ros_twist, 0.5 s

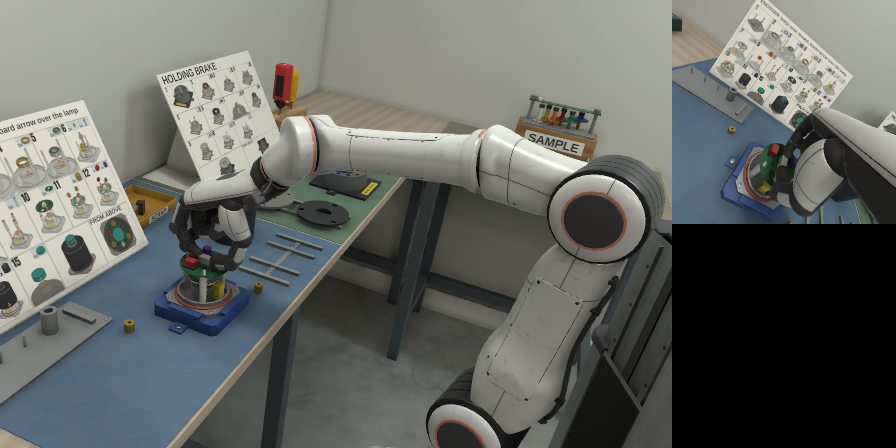R 483 -266 942, 6 -3 -100, 90 -43 7, 6, tips 25 47 154, 25 84 156, 9 64 89, -14 61 79, -31 60 72. Base. Camera 355 604 1489, -8 -89 -45, -99 2 14

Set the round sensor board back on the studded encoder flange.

twist: {linear: {x: 0.000, y: 0.000, z: 0.000}, angular: {x: 0.00, y: 0.00, z: 0.00}}
gripper: {position: 0.010}
thumb: {thumb_x: -0.004, thumb_y: -0.034, thumb_z: 0.013}
index: {index_x: -0.004, index_y: 0.030, index_z: 0.012}
middle: {middle_x: 0.000, middle_y: 0.000, middle_z: 0.000}
ring: {ring_x: 0.000, ring_y: 0.000, ring_z: 0.000}
little: {little_x: 0.000, little_y: 0.000, little_z: 0.000}
cmd_vel: {linear: {x: 0.000, y: 0.000}, angular: {z: 0.000}}
